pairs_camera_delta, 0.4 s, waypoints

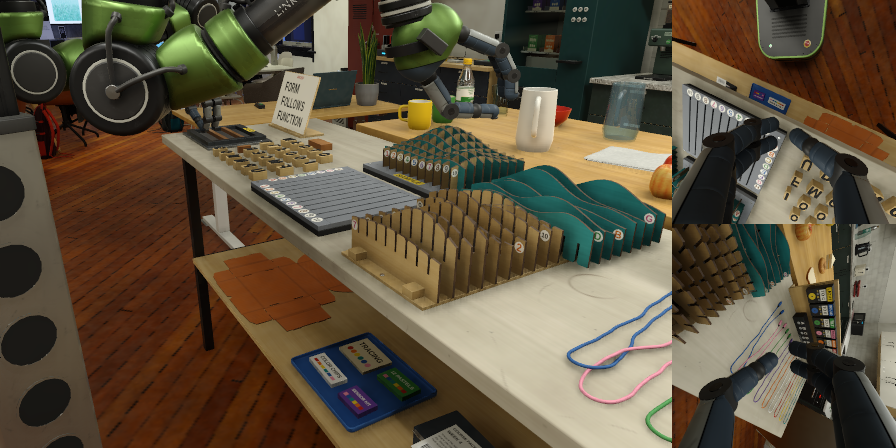R 198 -156 655, 81 51 28, 58 -78 -25, 12, tips 0 -15 145, 12 14 147, -12 14 147. L -283 -218 1152, 22 96 19, -69 1 72, 11, tips 0 15 146, 12 -14 146, -12 -14 146. Base. Camera 381, -1 -93 -36

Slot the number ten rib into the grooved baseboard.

R: position x=+0 y=+0 z=+0 rotation rx=+0.1 ry=+0.0 rz=-0.1 grip=+1 thumb thumb_x=+0 thumb_y=+0 thumb_z=+0 index index_x=+0 index_y=+1 index_z=+0 middle middle_x=+0 middle_y=+1 middle_z=+0 | L: position x=-1 y=+0 z=+0 rotation rx=+0.2 ry=+0.0 rz=-0.1 grip=+1 thumb thumb_x=+0 thumb_y=+0 thumb_z=-1 index index_x=+0 index_y=+0 index_z=+0 middle middle_x=+0 middle_y=+0 middle_z=+0 | base forward=+56 left=+9 turn_left=-7.7
